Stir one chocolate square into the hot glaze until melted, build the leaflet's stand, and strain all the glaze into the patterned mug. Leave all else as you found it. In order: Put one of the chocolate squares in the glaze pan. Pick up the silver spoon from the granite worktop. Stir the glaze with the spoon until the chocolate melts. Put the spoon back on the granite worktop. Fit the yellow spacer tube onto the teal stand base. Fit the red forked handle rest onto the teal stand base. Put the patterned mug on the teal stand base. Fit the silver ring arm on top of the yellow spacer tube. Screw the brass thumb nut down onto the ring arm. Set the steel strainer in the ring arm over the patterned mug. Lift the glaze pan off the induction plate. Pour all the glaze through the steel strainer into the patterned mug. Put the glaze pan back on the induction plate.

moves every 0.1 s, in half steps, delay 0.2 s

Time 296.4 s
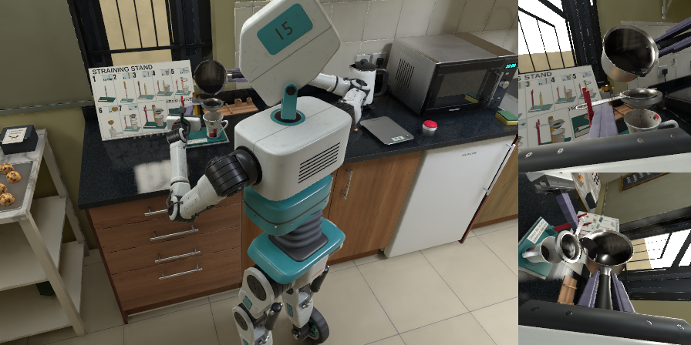C538 R472664630414529543490410543026e602664599 L433691613505501600600500495000e445714476

L499502496482498501500
L502498500496500501500
L500496502518500499500
L498502498504500499500
L497504496482500501500
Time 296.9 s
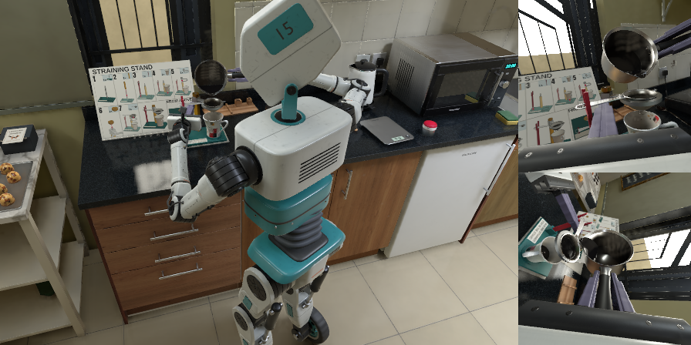C538 R472664630414529543490410543026e602664599 L434691613505500600600500495000e445714476

L502496500496500501500
L500496502518500499500
R498496500502500502500 L498502498504500499500
L497502496484498500500
L502496498498500500500
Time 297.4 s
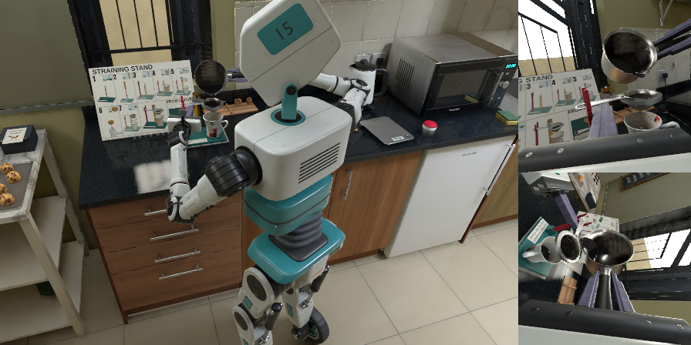C538 R472664630414529543490410543026e602664599 L433692613505497600600500495000e444714475

L502496502518500499500
L498502500502500500500
L497504496482500501500
L500496498498500500500
R502496498 L500496502518500499500
